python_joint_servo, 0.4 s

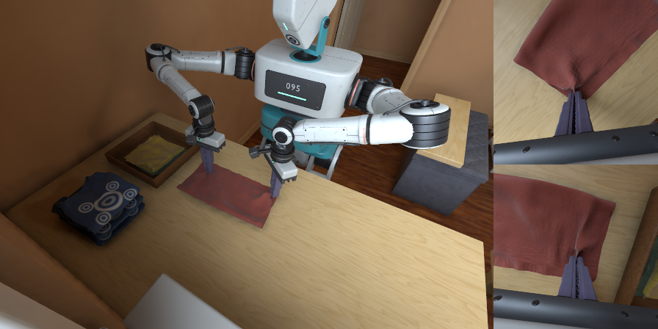R joints 104 52 -106 123 -87 80 -113, 381 -200 14, 3 0 -100, 5 -100 0, 2. L joints 112 24 -112 117 -78 68 -132, 363 60 18, 2 -3 -100, -63 -78 1, 2. Torso joints 207. Base. Camera 874 248 690, -61 -35 -71, -50 87 0
right.servo_j([1.819, 0.902, -1.853, 2.152, -1.519, 1.403, -1.966])
right.gripper.move(0.002)
left.servo_j([1.962, 0.415, -1.961, 2.043, -1.363, 1.189, -2.296])
left.gripper.move(0.002)
torso.move(0.207)
base.move(0.000, 0.000, 0.000)

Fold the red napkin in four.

right.servo_j([1.850, 0.900, -1.836, 2.144, -1.480, 1.429, -1.960])
right.gripper.move(0.005)
left.servo_j([1.986, 0.425, -1.934, 2.036, -1.326, 1.219, -2.314])
left.gripper.move(0.005)
